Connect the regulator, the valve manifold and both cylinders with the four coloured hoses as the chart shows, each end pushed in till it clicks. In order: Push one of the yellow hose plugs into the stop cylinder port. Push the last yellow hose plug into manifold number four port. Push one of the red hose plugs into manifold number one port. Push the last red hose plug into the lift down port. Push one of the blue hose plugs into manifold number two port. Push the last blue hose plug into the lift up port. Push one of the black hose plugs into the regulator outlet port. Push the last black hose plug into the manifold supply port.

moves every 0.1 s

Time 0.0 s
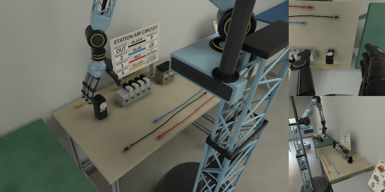C539 R449667470500600500423500436152t500408676i530590678m500590678r470590678e498494482

hold
Ri500503499r500503499
Ri500513494r500513494
Ri500520490r500520490
Ri500528483r500528483
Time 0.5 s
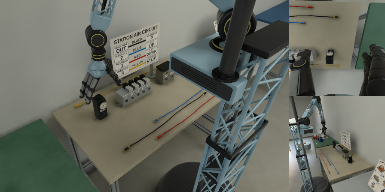C539 R449667470500600500423500436152t500408676i530606671m500590678r470606671e498494482

Ri500521485r500521485
Ri500511491r500511491
Ri500505496r500505496
hold
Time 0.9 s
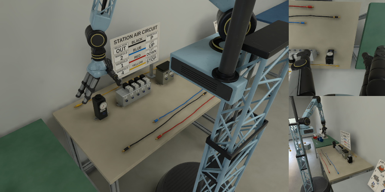C539 R449667470500600500423500436152t500407676i530618663m500590678r470618663e498494482

Ri500507494r500507494
R500494500t500504500m500497500
R500485500t500507500m500493500
R500474501500499500500t500510500m500490500
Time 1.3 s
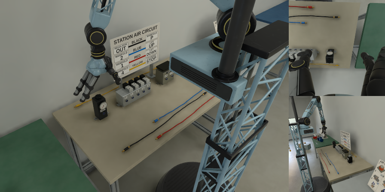C539 R448665470499600500423500436152t500411676i530624658m500586679r470624658e500492482

R500465502500497500500t500510499m500490499
R497456503500493500500t500510499m500490499
R495450505501490501500t500508500m500490500
R492447508501487501500t500506500m500490500
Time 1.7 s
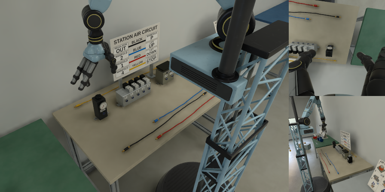C539 R447645471498600501431499428124t500424676i530625657m500571678r470625657e512483484

R489448511501484501500t500506500m500489500
R485454516500482501500t500507500m500489500
R482463518500481501500t500508500m500489500
R480472520500481501500t500508499m500489500
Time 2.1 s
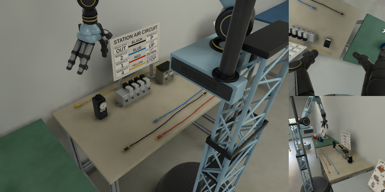C539 R441628478496600501451499413103t500431676i530625657m500558678r470625657e523476490

R479480521501480501500t500508500m500488500
R478487522501480501500t500508499m500488497
R478493523500481502500t500509500m500488492
R478498524500481502500t500510500m500489487
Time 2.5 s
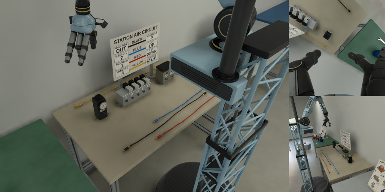C539 R432623487494600500477499403078t500441676i530625657m500542673r470625657e524478498

R477501524500481502500t500510500m500490485
R476505524500480502500t500509500m500491490
R476509525500480503500t500510495m500490495
R476513525500481503500t500511490m500490499
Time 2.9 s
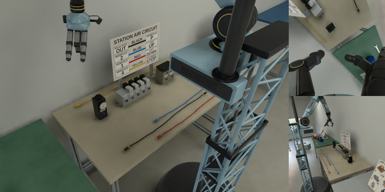C539 R424624495492600499502499400058t500450675i530625657m500531660r470625657e520484508

R476516526500481503500t500511486m500489500
R475520525499481502500t500510486m500495500
R475524526499481502500t500510491m500495500
R474528527499480502500t500508496m500497500
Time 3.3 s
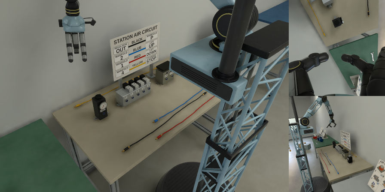C539 R413634507490599495532498405032t500466658i530625657m500522660r470625657e514496521

R475533527499480503500t500507499m500497500
R475538526499481503500t500505500
R475543525499482503500t500506501
R477546523499483502500t500505500
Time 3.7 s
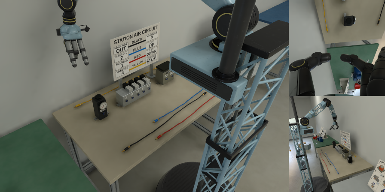C539 R403649518490599490557498418023t500473658i530625657m500519660r470625657e506514533

R479549521499485502500t500505500
R482551519499487502500t500500499m500499500
R484553517500488502500t500503498i500498501m500494497r500498501
R486554514500490502500t500501500i500500499m500500499r500500499
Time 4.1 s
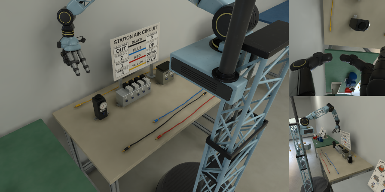C539 R396668525491599487570497429019t500476657i530624658m500518660r470624658e499536542

R488555512500491502500t500501500i500500499m500499499r500500499
R490555510500494502500t500502501i500502498m500503502r500502498
R492556509
R493556506i500501500m500502501r500501500
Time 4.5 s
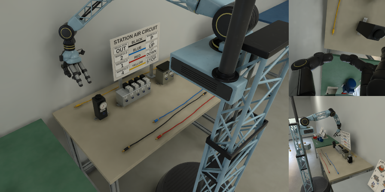C539 R392693530491599485577498436018t500478658i530625656m500519660r470625656e493556544

R494557504
R495556504
R497556504
R498551502
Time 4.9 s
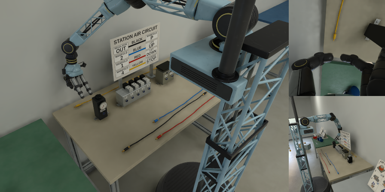C539 R390716532491598485577498436018t500478658i530625657m500519660r470625657e489575542

R498547500
R498539500
R499534500
R499527500
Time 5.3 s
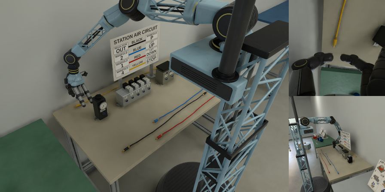C539 R389731532490598486576498436018t500478658i530625657m500519660r470625657e487590539

R500522500
R501514500
R501506500
hold
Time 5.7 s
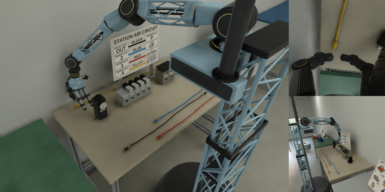C539 R389736532490599486576499435018t500478658i530625657m500519660r470625657e486596537

hold
R502509505
R504519509500499500500
R505528509
